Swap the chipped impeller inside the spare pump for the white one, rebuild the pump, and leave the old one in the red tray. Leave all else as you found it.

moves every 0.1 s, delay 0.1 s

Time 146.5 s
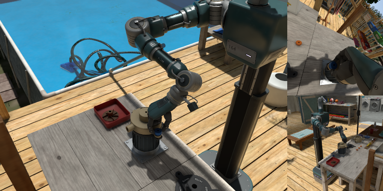C538 R512674418501600500402501481012t513529624i517569625m506543566r490540560l478540554e494610493

R492463533500492500500i498504500m500500506r500501503l500500503
R488473547500490501500i499500500r500501503
R486485554500488501500m500500503r500500502l500500502
R486497556501487500500r500500502e506491579
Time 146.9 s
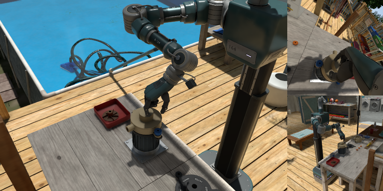C538 R509661430501600499404500471022t514521624i515575625m506543572r490540563l478540557e490601509

R486506554501487500500r500500502l500500501e514495581
R487518551500488501500t501499500e521499578
R488528546500489501500l501500501
R490539538500491500500
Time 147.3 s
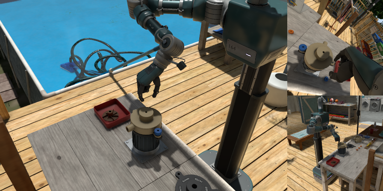C538 R502663452500600500411500454022t514521624i516574625m506543574r490540566l478540558e495599541

R492547530500493500500l500499501
R494554521500495500500l500499501
R496556515500497500500
R498556509500498500500e501518497
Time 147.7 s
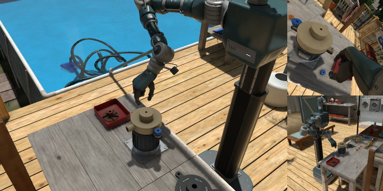C538 R498681466500600500417500445023t515520624i516574625m506543574r490540566l478539559e503604556

R500552505e497517490
R501540501
R501526500
R501512500500500501500
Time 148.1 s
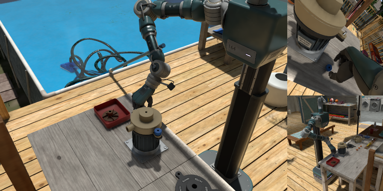C538 R498702469501600500418501443023t515520624i516574625m506543574r490540566l479539560e502611553

hold
hold
hold
hold
hold
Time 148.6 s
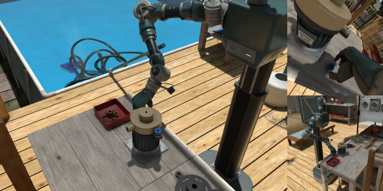C538 R497705469500600500418500443023t515520624i516574625m506543574r490540566l479539560e502613552

R501499499
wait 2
R501501500
R501507500
R500513500t500502500i499498500
R499515500500501500500t500507500i499492500
